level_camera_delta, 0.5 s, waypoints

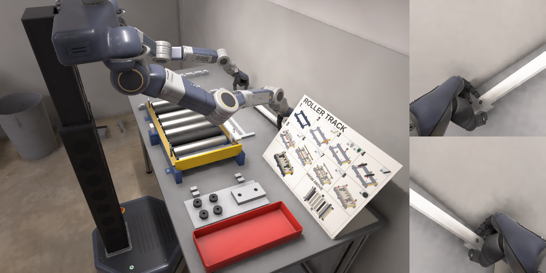R 359 755 1037, 1 100 1, 90 -1 43, 22, tips 15 21 124, 15 73 125, 6 43 74, -10 40 66, -21 39 59. L 191 754 1391, 0 100 1, -90 0 -43, 23, tips 15 -20 124, 15 -73 125, 6 -44 74, -10 -40 66, -22 -40 59. Base. Camera 794, -1 61 79, 100 1 0

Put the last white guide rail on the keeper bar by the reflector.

R500501500500500500490t500507500i500493500m500500500r500500500l500500499 L500500499500500500491t500494500i500507500m500500500r500500500l500500500
